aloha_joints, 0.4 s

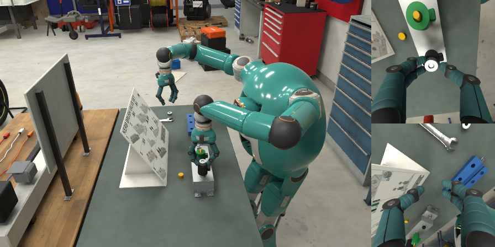R joints 81 80 -52 110 -78 100 28, 419 -297 177, 0 1 -100, -93 -37 0, 34, tips 0 -26 145, 12 25 147, -12 25 147. L joints 97 67 -74 115 -80 87 -145, 413 180 133, 1 0 -100, -84 55 -1, 25, tips 0 21 145, 12 -21 147, -12 -22 147. Torso joints 478. Base. Camera 755 1065 830, -26 -83 -49, -95 32 -4
[1.687, 1.176, -1.295, 2.000, -1.390, 1.526, -2.530, 0.20, 0.000, 0.021, 0.145, 0.012, -0.021, 0.147, -0.012, -0.022, 0.147, 1.411, 1.397, -0.902, 1.916, -1.369, 1.752, 0.497, 0.27, 0.000, -0.026, 0.145, 0.012, 0.025, 0.147, -0.012, 0.025, 0.147, 0.478, 0.000, 0.000, 0.000]

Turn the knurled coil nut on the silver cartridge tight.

[1.725, 1.168, -1.349, 1.990, -1.373, 1.506, -1.603, 0.23, 0.000, 0.023, 0.145, 0.012, -0.023, 0.147, -0.012, -0.023, 0.147, 1.407, 1.394, -0.905, 1.914, -1.372, 1.749, 0.495, 0.27, 0.000, -0.026, 0.146, 0.012, 0.025, 0.147, -0.012, 0.024, 0.147, 0.479, 0.000, 0.000, 0.000]
